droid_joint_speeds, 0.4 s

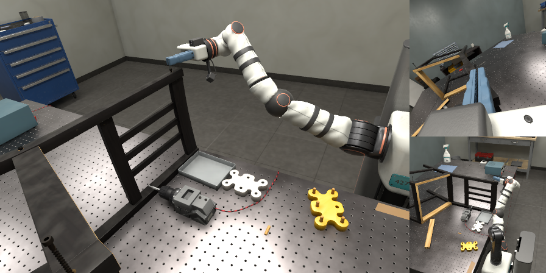R joints 137 61 46 19 -91 -34, 246 -704 361, 90 -43 -1, -42 -89 -15, 3. Torso joints 489. Camera 876 -182 627, -68 -47 -56, -51 86 -10

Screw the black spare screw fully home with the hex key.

[-0.33, -0.08, 0.25, -0.30, 0.03, 0.28, 1.00, 0.000]
